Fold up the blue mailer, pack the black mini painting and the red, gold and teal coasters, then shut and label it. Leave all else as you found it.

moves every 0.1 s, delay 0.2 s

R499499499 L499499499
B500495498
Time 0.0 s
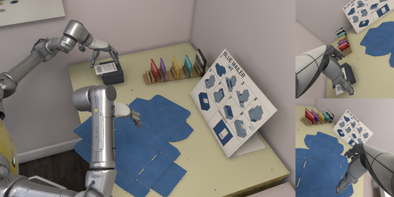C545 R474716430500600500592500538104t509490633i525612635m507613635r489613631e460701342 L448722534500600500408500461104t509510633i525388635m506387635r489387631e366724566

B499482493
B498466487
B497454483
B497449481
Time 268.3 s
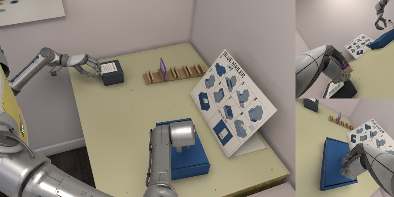C545 R536733414498600495527505596012t516537634i525565635m506566635r489567632e499663311 L431740539570571501429570500030t515473634i524427636m507426635r489426631e324735472

R532498474501482499500 L480511519500484495500e499503481
R525498479501485499500 L484509515500488497500e492499490
R515498487500491500500 L490505509501493498500e494498496
R506499493499495500500 L496502505501496499500e499499498
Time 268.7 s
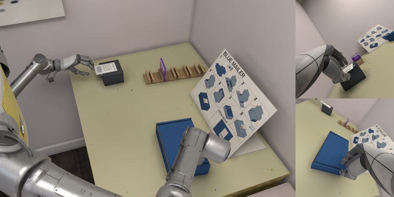C545 R550733403499600497504503600016t516534634i525567636m506566636r489567632e500660312 L423744548573566518436575485030t515473634i524427636m507426635r489426631e325736464

L499500501
hold
L499499499
hold
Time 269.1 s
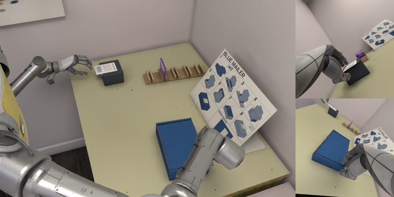C545 R554733399500600497494503600016t516534634i525567636m506566636r489567632e500661314 L421746551573564523439577481030t515473634i524427636m507426635r489426631e323735463

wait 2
R499499500 L499500500
L499500501
hold
L499499500
hold
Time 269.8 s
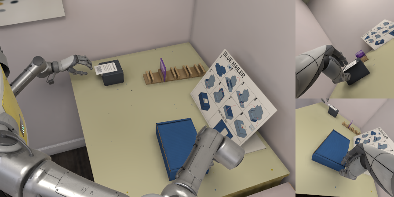C545 R554733399500600496495504600016t516534634i525567636m506566636r489567632e500661314 L421746551573564523438576481030t515473634i524427636m507426635r489426631e323735463

hold
R499499500 L503501501
L507503503
L514504505
L518504506
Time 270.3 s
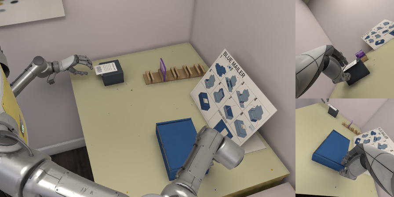C545 R554733399500600496495504600016t516534634i525567636m506566636r489567632e500661314 L422747552573564523439577481030t515473634i524427636m507426635r489426631e324736464

L520502506
L519501506t500498500i500504499m500502500r500501500
L514500505t501495500i500507499m500505500r500504500
L510499503
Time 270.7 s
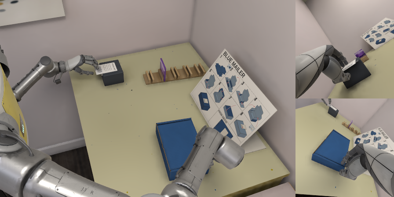C545 R554733399500600496495504600016t516534634i525567636m506566636r489567632e500661314 L430748554573564523438576481030t515473634i524427636m507426635r489426631e328737467

L505499501t501496500i500504500m500505500r500504500
Lt500497500i500504500m500505500r500504500
Lt500497500m500505500r500504500
L499500500t501497500i500504500m500505500r500504500
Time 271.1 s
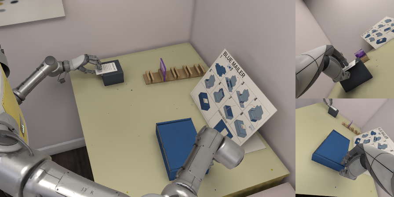C545 R554733399500600496495504600016t516534634i525567636m506566636r489567632e500661314 L434748555573564523438576481018t516467634i525434635m507432635r489431631e332738469

Lt501496500i500504500m500505500r500504500
Li500504500m500505500r500504500
L499499500t501497500i500504500m500505500r500504500
L499499500t500499500i500505500m500500499r500504500
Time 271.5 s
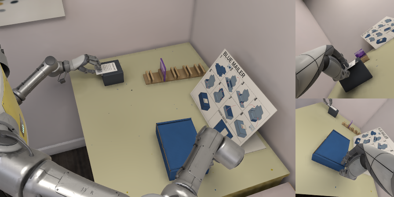C545 R554733399500600496495504600016t516534634i525567636m506566636r489567632e500661314 L434748555573564523438576481009t516464634i525438635m507438636r489435631e332738469

Lt500496499i500502499m500502499r500506500
L499499500t500493498i499503498m500503498r500506500
L500496500t501491497i499504498m500504499r500505500
L501492500t500492498i499506498r500504500
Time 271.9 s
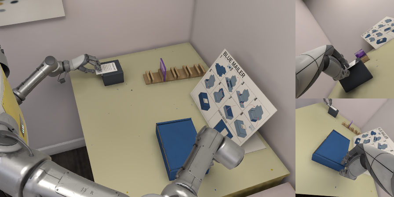C545 R554733399500600496495504600016t516534634i525567636m506566636r489567632e500661314 L434748556573564523439577481005t517461634i525440635m507439635r489442631e332738469

L502487500t500493498i499506498m499504499r500502499
L502483500t500494498i499506498r500503499
L502477500t500493498m500503499r500503498
L502472500t499492498i499506498r500501500e506501505
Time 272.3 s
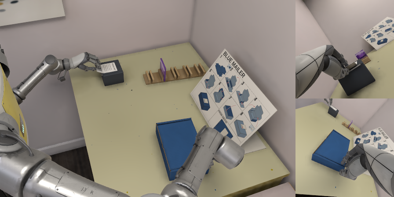C545 R554733399500600496495504600016t516534634i525567636m506566636r489567632e500661314 L435743556573564523438576481000t517457633i524443634m506442635r489445631e332738470

L502467501t499491497i499506498m500503498e508501506
L502466501t499490497i499507497m500504498e508501508
L502469501t499489496i499508497m499505498r500501500
L502474500t499488496i499509497
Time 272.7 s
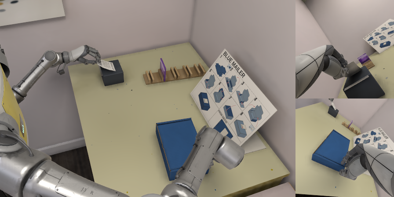C545 R554733399500600496495504600016t516534634i525567636m506566636r489567632e500661314 L436731556573565523438576481000t518456633i524444635m507443634r489446631e334738473

L501483500t499487495i498509496m499506497
L500491500t499487495m500506497r500501500
Lt499486495i498509496
Lt499486495
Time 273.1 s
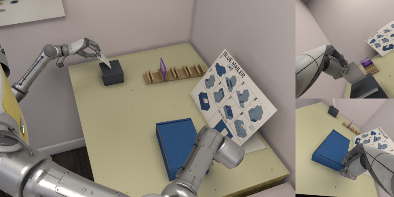C545 R554733399500600496495504600016t516534634i525567636m506566636r489567632e500661314 L436724556573565523438576481000t518456633i524444635m506443635r489447631e335738475

Lt499487495r500501499
Lt498487495
L500498499t498487495m500506497
L504495494t498487495
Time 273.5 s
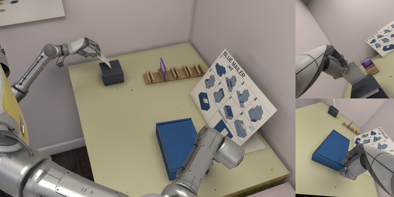C545 R554733399500600496495504600016t516534634i525567636m506566636r489567632e500661314 L437723557573564523438576481000t518456633i525444635m506444634r489448630e336738475

L509491487t498487495
L517486477500501500500t498487495
L524481468t498487495e514505493
L529479462500501500500t498487495m499507497e509502497
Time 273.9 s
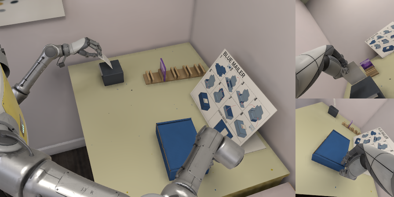C545 R554733399500600496495504600016t516534634i525567636m506566636r489567632e500661314 L441720552573564523438576481000t518456633i525444635m507444634r489449630e339739473

L531480460500501500500t497487495e507501499
L532486458500502500500t497487495e510502498
L533491458t497487495e512503497
L534496457t497487495e514503495
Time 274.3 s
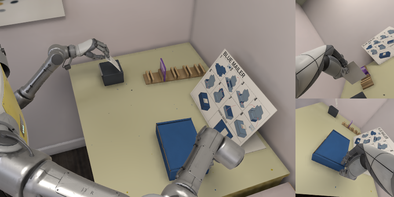C545 R554733399500600496495504600016t516534634i525567636m506566636r489567632e500661314 L452713537573565522438576482000t518456633i525444635m507444635r489449630e342740471

L534498456500501500500t497487495e516503494
L534499456500502500500t497487495e518503494
L534499456t497487495e520503495
L534500456500502500500t497487495i498509497e521502496
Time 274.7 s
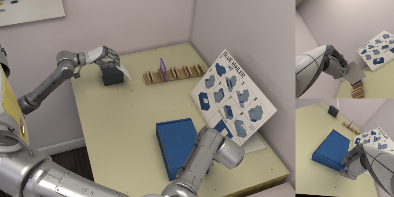C545 R555733399500600496495504600016t516534634i525567636m506566636r489567632e500661314 L466712519573565521437576482000t518456633i525444635m507444635r489449630e347741468

L533500456t496487495e522502497
L534499457500502500500t496487495m499507496e524501498
L534499457t496486495e525500500
L533499457499502500500t496486494e526499502
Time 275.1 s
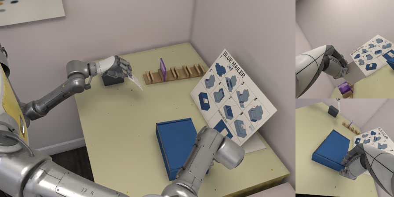C545 R555733399500600496495504600016t516534634i525567636m506566636r489567632e500661314 L483712498573566520436575484000t518456633i524444635m507444635r489449630e358743465

L533499457t496486495e528499504
L534499457500502500500t496486494e530498507
L533500458t496486495e531496509
L531501460500502500500t496486495e531494512
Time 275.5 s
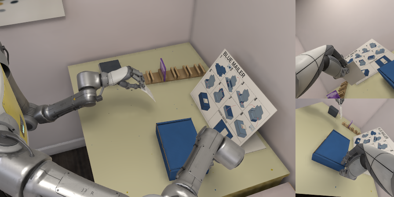C545 R555733399500600496495504600016t516534634i525567636m506566636r489567632e500661314 L497712479573566518436575485000t518456633i524444635m506445634r489449630e369742465

L530502462t495486495e531493515
L527505466t495486494e530492515
L525507469499501500500t495486494m499507496e529491513
L524508470499502500500t495486494e529490512
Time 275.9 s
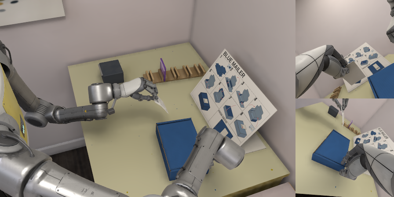C545 R555733399500600496495504600016t516534634i525567636m506566636r489567632e500661314 L510713463573566518435575486000t518456633i524444635m506445634r489449630e382740470

L524508470t495486495e530489511
L524508470t495486495e532487511
L524508470500502500500t494486495e534485510
L523507470t494486494e535483509
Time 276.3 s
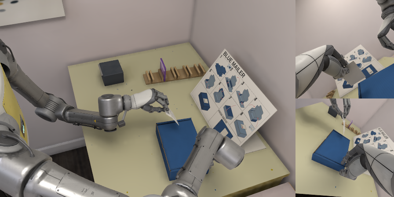C545 R555733399500600496495504600016t516534634i525567636m506566636r489567632e500660314 L519717452573566516435575486000t518456633i524444635m506445634r489449630e391737473

L523507471t494486494e535483506
L523507471499501501500t494486494e532486495
L522507472t494486495e526490484
L518505476t494486495
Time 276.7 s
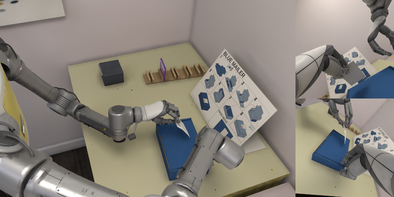C545 R555733399500600496495504600016t516534634i525567636m506566636r489567632e500661314 L531721438573567515435575487000t518456633i524444635m506445634r489449630e408729475

L513504482500501500500t494486495
R498498501 L507502491t494486494
L501500498t493486494
Lt493486494
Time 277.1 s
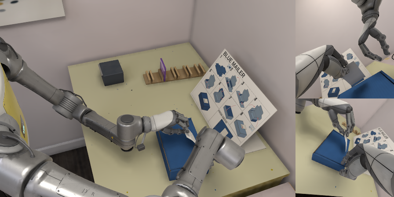C545 R555733399500600496495504600016t516534634i525567636m506566636r489567632e500660314 L538723429573567515434574487000t517456633i524444635m506445634r489449630e413727468

Lt493486495
Lt493486495
Lt493486495
Lt493486494
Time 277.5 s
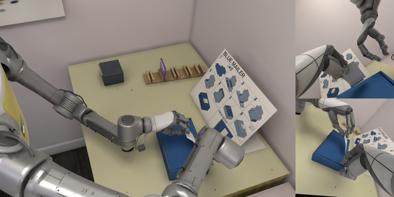C545 R555733399500600496494504600016t516534634i525567636m506566636r489567632e500660314 L538723429573567514434574487000t517456633i524445635m506445634r489449630e413727468

L498498501t493486494
Lt493486494
Lt493486495
Lt493486495
Lt493486495
L499500501500501500500t493486494
L499502502500503500500t493486494
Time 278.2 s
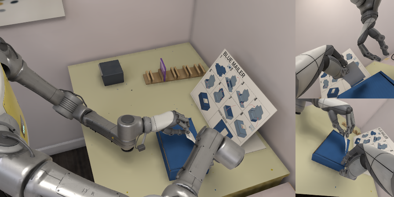C545 R555733399500600496495504600016t516534634i525567636m506566636r489567632e500660314 L537723430573567514434574487000t517457633i524445635m506445634r489449630e413727468

L498506503500505500500t493486494
L497510503500506499500t493486495
L496513502500505499500t493486495
L494513501500504500500t493486495
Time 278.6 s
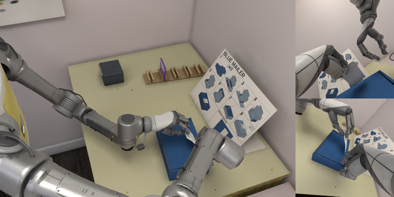C545 R555733399500600496495504600016t516534634i525567636m506566636r489567632e500660314 L537725430573567511434574491000t517457633i524445635m506445634r489449630e412727472

R497500504 L491513499t493486494
R495502511 L489512499t493486494
R491505523 L489512498t493486494e493503501
R487509535 L489512499t493486495
